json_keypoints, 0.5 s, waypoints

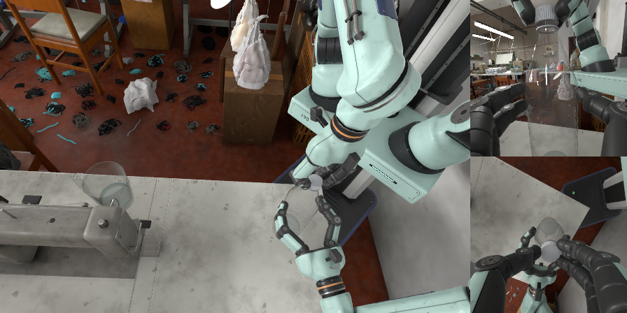R 492 26 329, 0 0 -100, -92 38 0, 22, tips 0 -23 176, 15 22 178, -15 22 178. L 498 33 199, -50 -86 5, -86 50 0, 80, tips 0 57 176, 15 -46 178, -15 -46 178. Camera 850 96 850, -42 -37 -83, -72 69 6
{"right": {"points": [492.8, 26.6, 449.2, 511.6, 18.2, 329.1, 472.8, 34.4, 329.2], "thumb": [0.0, -22.6, 175.7], "index": [15.2, 22.0, 177.5], "middle": [-15.2, 21.7, 177.6]}, "left": {"points": [558.5, 136.6, 193.0, 454.9, 58.2, 199.1, 541.7, 7.8, 199.2], "thumb": [0.0, 56.5, 176.3], "index": [15.2, -46.4, 177.6], "middle": [-15.2, -46.5, 177.8]}}

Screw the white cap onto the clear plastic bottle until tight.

{"right": {"points": [490.0, 25.3, 447.7, 496.0, 12.8, 327.7, 484.4, 37.2, 327.6], "thumb": [0.0, -4.1, 168.7], "index": [15.2, 7.0, 171.5], "middle": [-15.2, 7.7, 173.1]}, "left": {"points": [558.9, 136.8, 193.1, 461.6, 54.7, 199.2, 535.7, 11.6, 199.3], "thumb": [0.0, 49.4, 175.7], "index": [15.2, -41.4, 177.1], "middle": [-15.2, -38.6, 177.0]}}
